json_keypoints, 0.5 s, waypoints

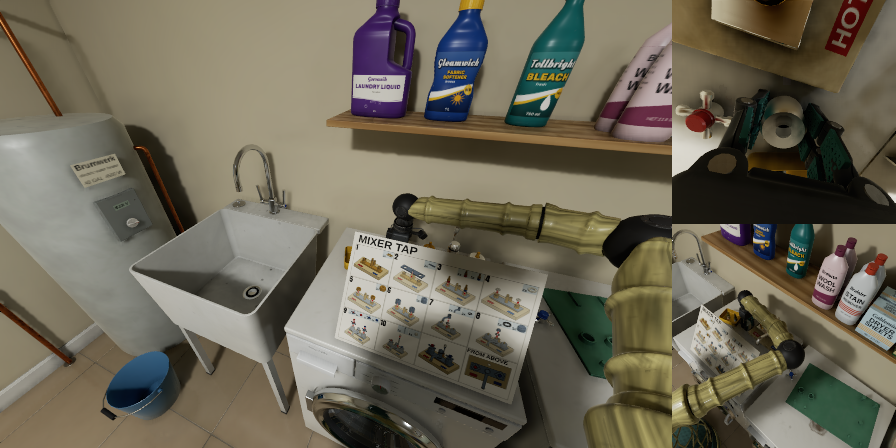R 761 -302 873, 0 0 -100, -89 46 0, 48. Base. Camera 139 -10 1475, 83 -9 -56, -11 -99 0
{"arm": {"points": [761.1, -301.9, 992.6, 791.2, -317.8, 872.7, 730.9, -286.8, 872.6]}, "base": [0.0, 0.0, 0.000]}

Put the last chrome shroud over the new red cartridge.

{"arm": {"points": [759.7, -318.1, 1068.4, 783.4, -334.6, 948.3, 734.5, -301.8, 948.6]}}
